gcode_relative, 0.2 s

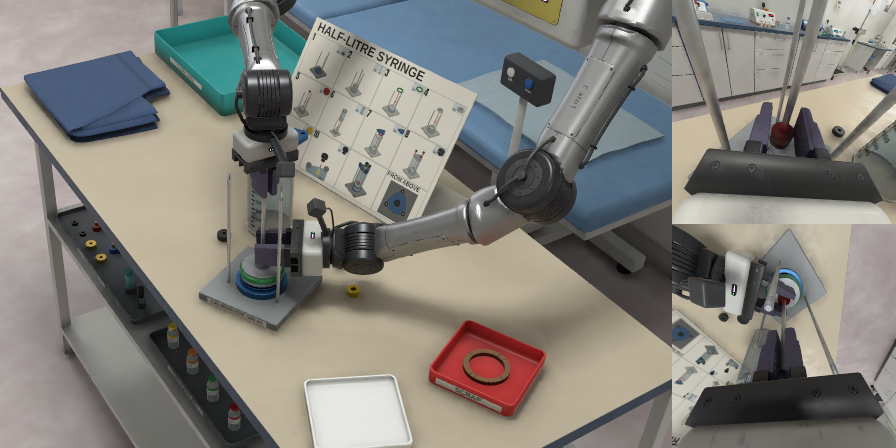R 567 -67 227, 0 0 -100, 99 -15 0, 7. L 568 -67 99, 75 -66 -5, -66 -75 0, 29. Base. Camera 1433 1037 1191, -55 -59 -59, -76 65 6

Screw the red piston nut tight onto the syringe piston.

T1 G91 G1 X0.0 Y0.0 Z0.0 A0.0 B0.0 C0.0 S0.1
T2 G91 G1 X-7.4 Y10.7 Z0.1 A0.1 B-0.1 C0.9 S29.4
